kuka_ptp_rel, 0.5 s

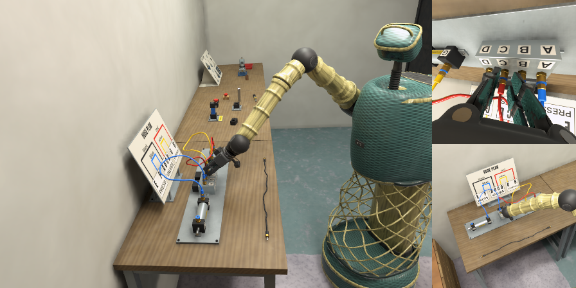R joints 133 -11 11 83 -64 -44 108, 955 -121 981, 50 -50 -71, 71 70 1, 25. Torso joints 566. Base. Camera 1264 1142 1793, -24 -85 -46, -95 30 -8

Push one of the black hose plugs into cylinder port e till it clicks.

PTP_REL {A1 1.03, A2 -0.54, A3 0.35, A4 1.01, A5 0.44, A6 -0.16, A7 0.35}
GRIP(27.2)
